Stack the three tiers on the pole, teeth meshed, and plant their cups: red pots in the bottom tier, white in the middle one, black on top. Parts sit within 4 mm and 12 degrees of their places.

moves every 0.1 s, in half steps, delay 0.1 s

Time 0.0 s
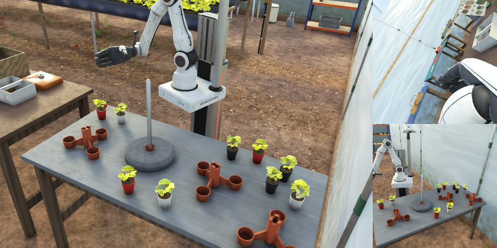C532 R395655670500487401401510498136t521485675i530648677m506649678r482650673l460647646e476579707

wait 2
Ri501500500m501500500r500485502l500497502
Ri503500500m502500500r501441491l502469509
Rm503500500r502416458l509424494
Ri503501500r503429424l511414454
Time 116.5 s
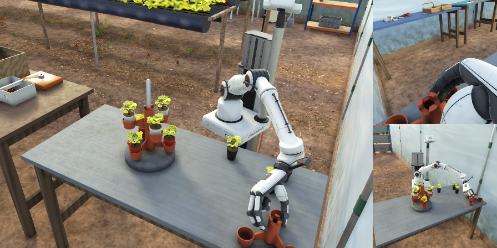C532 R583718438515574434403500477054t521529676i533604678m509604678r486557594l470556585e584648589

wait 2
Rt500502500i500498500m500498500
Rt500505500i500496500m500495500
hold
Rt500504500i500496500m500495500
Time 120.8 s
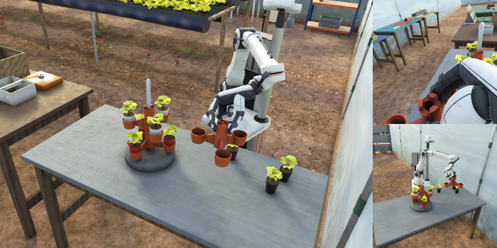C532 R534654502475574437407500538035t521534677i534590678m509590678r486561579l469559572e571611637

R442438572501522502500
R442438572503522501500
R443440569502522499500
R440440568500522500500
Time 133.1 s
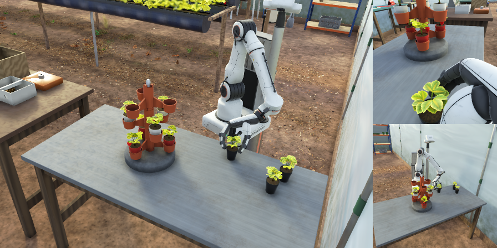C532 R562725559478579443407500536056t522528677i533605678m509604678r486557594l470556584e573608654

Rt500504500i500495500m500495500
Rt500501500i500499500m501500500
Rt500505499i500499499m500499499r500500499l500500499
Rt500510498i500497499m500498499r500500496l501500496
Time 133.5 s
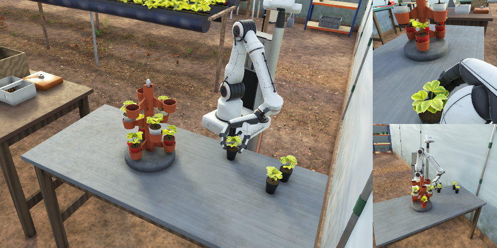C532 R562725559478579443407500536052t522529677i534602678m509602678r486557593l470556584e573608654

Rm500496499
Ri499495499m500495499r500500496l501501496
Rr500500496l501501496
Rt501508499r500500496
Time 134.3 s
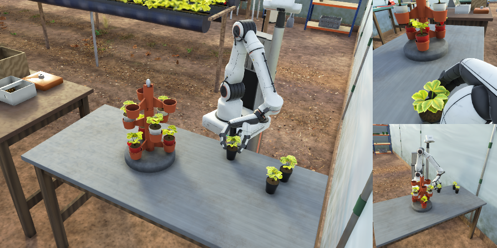C532 R562725559478579443407500536050t521530677i533602678m509601678r486558584l470558576e573608654

R497456499
R486432498500496500500
R474418492500492500500r500502498l500501499
R458414484500488500500
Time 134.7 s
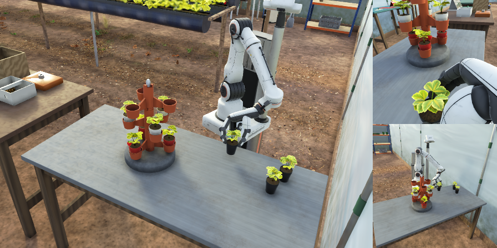C532 R560714558479580443406500534050t521530677i533602678m509601678r486558581l469559573e569607661

R444412477500484500500
R436416474498482501500r499502499
R432418471498480501500
R432424469498480501500
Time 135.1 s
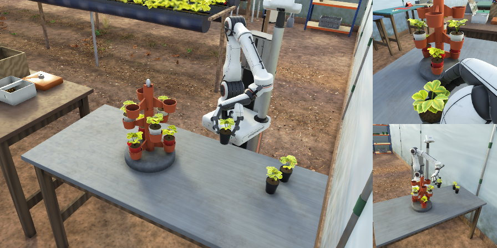C532 R547693552489580441402501519050t521530677i533601678m509601678r486561579l469560572e564610681

R428424466498478501500
R428424466498478501500
R426424465498480501500
R426426465498480501500
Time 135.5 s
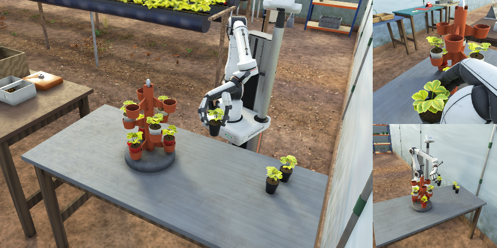C532 R534679545499580440400501504050t521530677i533601678m509601678r485561579l469560572e568611687

R425428463497478503500
R426430465496478502500
R426432467496480502500
R425432470496480502500
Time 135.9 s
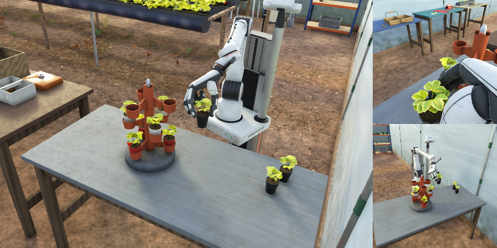C532 R516661537510580441401501485050t521530677i533601678m509601678r485561579l469560572e575610681

R428438471498480501500
R427444473498482501500
R426446476496482502500
R421446480496480500500
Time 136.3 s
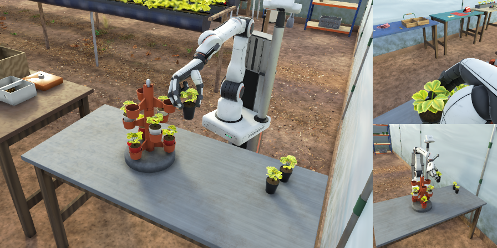C532 R503650531518580443404501471050t521530677i533601678m509601678r485561579l469560572e574608672

R416448483497478499500
R408450484498476501500
R403456488498476501500
R397464500496476500500
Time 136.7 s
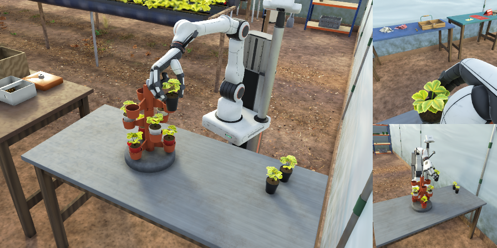C532 R482637528529580448412501452050t521530677i533601678m509601678r485561579l469560572e560608654

R392474508496476500500t502509499
R394488518497476499500
R398502526497478499500
R403518532497480499500
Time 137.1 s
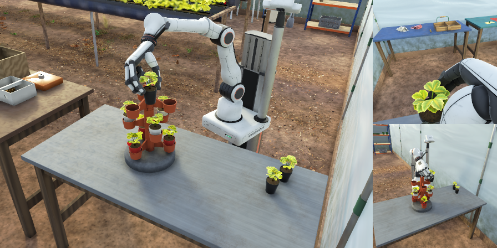C532 R462634530538580453422501438050t522530677i533602678m509601678r485561579l469560572e544613644

R417530534497484499500
R443534529497490499500
R469530520498494501500
R491516509
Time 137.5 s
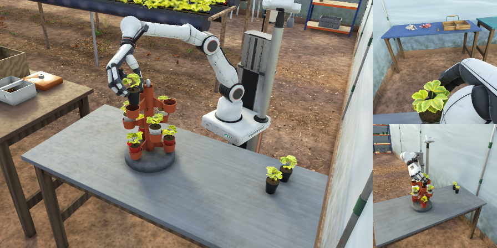C532 R446641537543579457429500429050t522530677i533602678m509601678r485561579l469560572e525622639

hold
hold
R501498502
Rt500509498i500496500
hold
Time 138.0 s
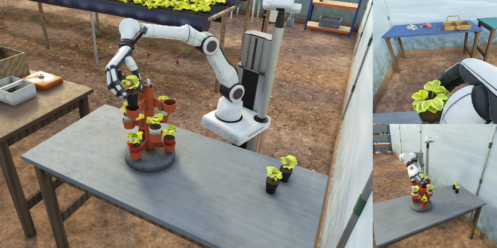C532 R445642537543579457429500429050t523530677i533602678m509601678r485561579l469560572e525622639

R503498501
R505496502
hold
hold
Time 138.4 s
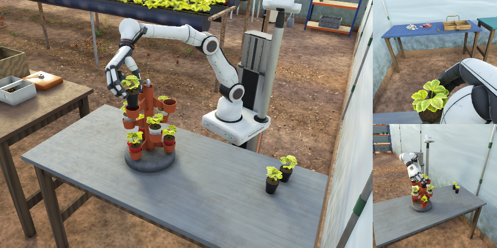C532 R446642537543580457429500429050t522530676i534602678m509601678r485561579l469560572e526622639

R501498502
hold
R501506502
R500522504
R500534504
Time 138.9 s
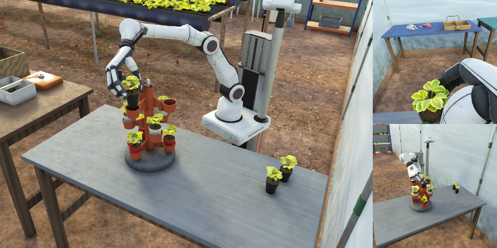C532 R445643537543580457429500429050t522530676i534602678m509601678r485561579l469560572e526622639

R501540502
R503538501
R503532503
R502518504
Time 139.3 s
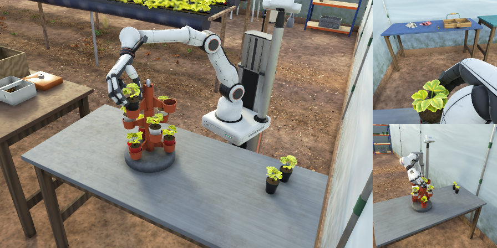C532 R445652537543579457429500429050t522530676i534602678m509601678r485561579l469560572e527621640

R501506502
hold
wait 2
Rt500504499i500498499m500498499
Rt499500500i500499500m500499500
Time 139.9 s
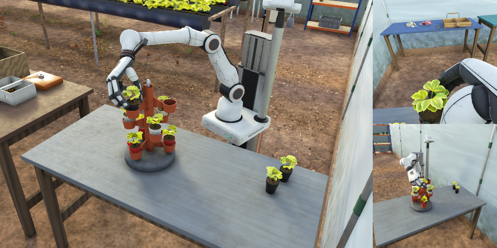C532 R445654537543580457429500429050t522530676i534602678m509601678r485561579l469560572e528620640

Rt500499500i500501500m500501500
Rt500499500i500502500m500502500
Rt501498500i500503500m500503500
Rt501498500i500503500m500503500
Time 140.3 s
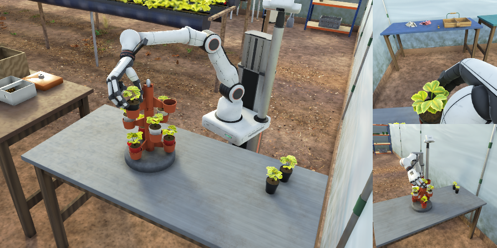C532 R445654537543580457429500429054t522528677i534603678m509603678r485561579l469560572e528620640

Rt500496500i500505500m500505500r500498505l501497503
Rt499497500l500498504
Rr500498510l501497508
Rr500498507l500499505
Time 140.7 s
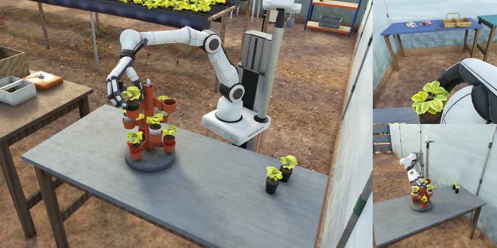C532 R445654537543580457429500429062t522525677i534608678m509608678r486559584l469557576e528620640

Rr500500505
Rr500500503l501500502
Rr500500503l501500502
Rl501500502
Rr500499502l500500502
R495492509t500498500i500502500m500502500
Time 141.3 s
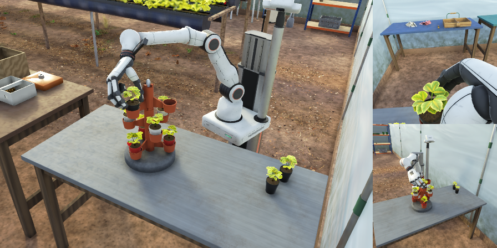C532 R445654537543580457429500429063t521524677i534609678m509609678r486558592l469556582e528620640

R481480521l501499502
R469466533
R463452540
R477436528500502500500t500495500i500505500m500505500
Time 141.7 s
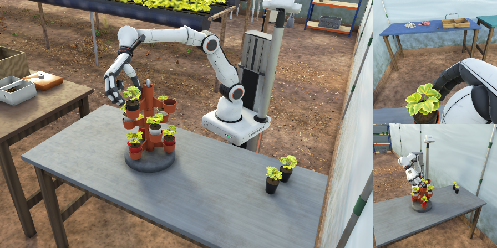C532 R440649542543580457429500429066t521523677i534610678m509610678r486557593l470555584e523623641

R503414507500508500500t500493500i500507500m500507500
R539412485501510502500
R570426471503512503500
R592450466503514503500
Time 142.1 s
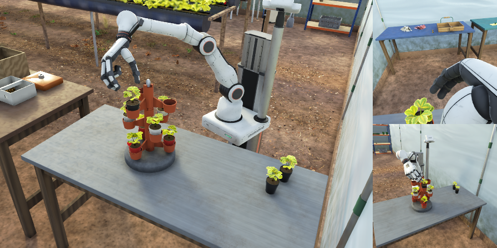C532 R441634543541580455426500433078t521517677i534616678m509617678r486557594l470555585e524623640

R604474467501514502500
R608494472501512502500
R607508479503512501500
R610518482503510501500
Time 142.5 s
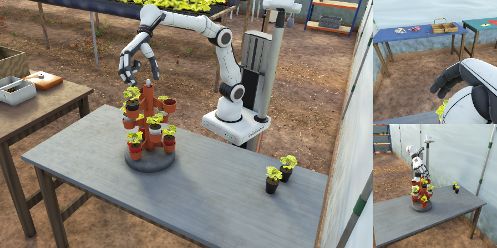C532 R462628536535581452419500441080t521516677i534617678m509617678r486557594l470555585e544613645

R606524488501510502500
R603530492501510502500
R604536493503508501500
R605540495503508501500
